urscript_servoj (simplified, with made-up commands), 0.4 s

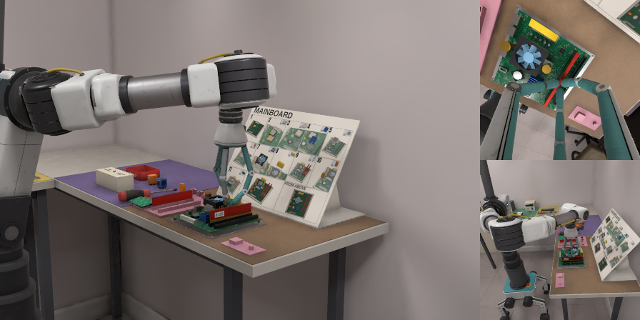R joints 112 58 -109 105 -84 82 -42, 507 -241 70, 0 0 -100, -5 -100 0, 6, tips 0 -9 199, 8 4 199, -9 5 199. Torso joints 270. Base. Camera -540 -1380 510, 67 71 -21, 73 -69 0
servoj([1.9525, 1.0052, -1.9059, 1.8249, -1.4596, 1.4353, -0.7327])
rq_move(247)
set_thumb([0.000, -0.009, 0.199])
set_index([0.008, 0.004, 0.199])
set_middle([-0.009, 0.005, 0.199])
set_torso([0.270])
set_base([0.000, 0.000, 0.0000])

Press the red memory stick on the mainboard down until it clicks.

servoj([1.9302, 1.0033, -1.9115, 1.8232, -1.4765, 1.4154, -0.7309])
rq_move(255)
set_thumb([0.000, -0.003, 0.199])
set_index([0.003, 0.001, 0.199])
set_middle([-0.003, 0.002, 0.199])
set_base([0.000, 0.000, 0.0002])
